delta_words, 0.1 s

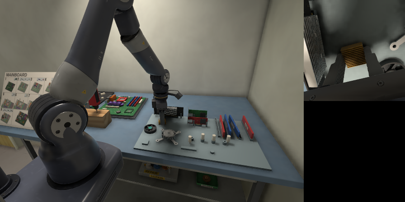R 23 398 624, 0 100 0, 0 0 -100, 36. Base. Camera 424, -3 42 91, 100 7 0

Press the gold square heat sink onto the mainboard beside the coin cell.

R up 2 tipaway 0 close 36 B500500500
